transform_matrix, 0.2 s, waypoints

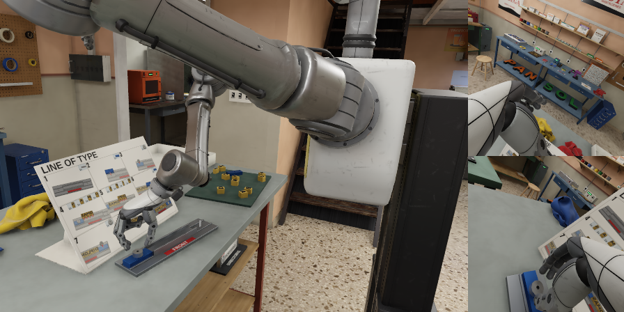R 542 113 65, 0 1 -100, 87 50 0, 33, tips 15 26 134, 26 75 136, 7 76 136, -11 44 71. L 583 102 588, 43 -70 -57, -80 -59 11, 104, tips 9 10 133, 25 -112 135, 6 -113 135, -11 -113 131. Base. Camera 59 791 542, 30 -91 -27, -94 -33 4
right matrix: -0.497 0.868 -0.002 0.542 0.868 0.497 0.005 0.113 0.006 0.001 -1.000 0.065; gripper: 0.033; thumb: 0.015 0.026 0.134; index: 0.026 0.075 0.136; middle: 0.007 0.076 0.136; ring: -0.011 0.044 0.071
left matrix: 0.411 -0.801 0.435 0.583 -0.406 -0.588 -0.700 0.102 0.816 0.111 -0.567 0.588; gripper: 0.104; thumb: 0.009 0.010 0.133; index: 0.025 -0.112 0.135; middle: 0.006 -0.113 0.135; ring: -0.011 -0.113 0.131
base: 0.000 0.000 0.000

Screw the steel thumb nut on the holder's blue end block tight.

right matrix: -0.497 0.868 -0.002 0.542 0.868 0.497 0.005 0.113 0.006 0.001 -1.000 0.052; thumb: 0.015 0.027 0.134; index: 0.026 0.076 0.136
left matrix: 0.411 -0.802 0.435 0.583 -0.407 -0.588 -0.700 0.102 0.816 0.111 -0.567 0.587
